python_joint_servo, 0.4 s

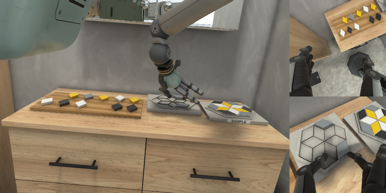R joints 93 43 -121 98 -66 -39 -92, 615 -377 72, 45 -42 -79, -57 -82 11, 50, tips 0 -35 145, 23 102 130, 0 33 147, -23 100 132. L joints -53 108 85 144 -84 11 -138, 425 263 334, 41 -13 -90, -51 -85 -11, 126, tips 0 76 145, 23 -74 147, 0 -74 147, -23 -74 147. Torso joints 815. Base. Camera -208 -209 315, 96 -4 -29, -2 -100 7
right.servo_j([1.628, 0.759, -2.107, 1.703, -1.154, -0.684, -1.613])
right.gripper.move(0.050)
right.move_thumb(0.000, -0.035, 0.145)
right.move_index(0.023, 0.102, 0.130)
right.move_middle(0.000, 0.033, 0.147)
right.move_ring(-0.023, 0.100, 0.132)
left.servo_j([-0.918, 1.878, 1.489, 2.518, -1.463, 0.186, -2.405])
left.gripper.move(0.126)
left.move_thumb(0.000, 0.076, 0.145)
left.move_index(0.023, -0.074, 0.147)
left.move_middle(0.000, -0.074, 0.147)
left.move_ring(-0.023, -0.074, 0.147)
torso.move(0.815)
base.move(0.000, 0.000, 0.000)

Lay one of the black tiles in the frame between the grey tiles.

right.servo_j([1.668, 0.533, -2.130, 1.777, -1.328, -0.592, -1.213])
right.gripper.move(0.052)
right.move_thumb(0.000, -0.036, 0.145)
right.move_index(0.023, 0.102, 0.129)
right.move_middle(0.000, 0.034, 0.147)
right.move_ring(-0.023, 0.103, 0.129)
left.servo_j([-0.923, 1.875, 1.486, 2.520, -1.460, 0.178, -2.406])
torso.move(0.818)
